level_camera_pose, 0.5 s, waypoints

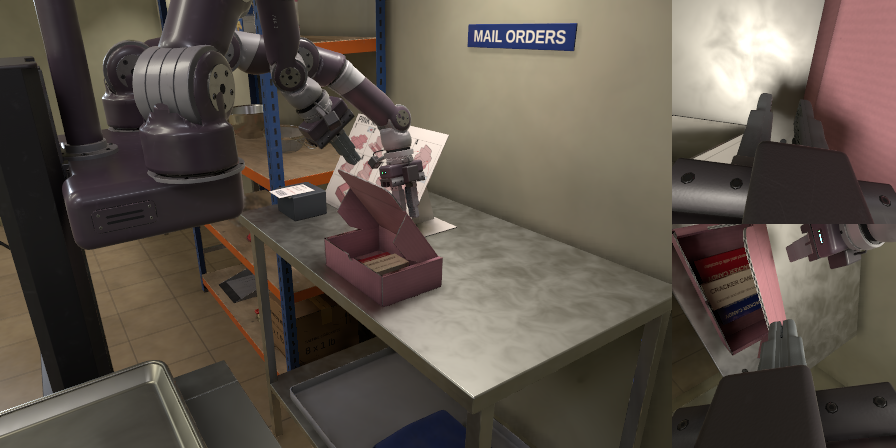R 21 275 1055, 50 82 28, 71 -58 41, 0. L 153 449 1167, 13 97 -22, -87 0 -50, 24. Base. Camera 560, -2 37 93, 100 4 0
R505569514550582528571442541000 L538612542513597478413500450024 B500500500

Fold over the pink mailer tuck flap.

R504576514554578532567437540005 L536620541513597478414500450024
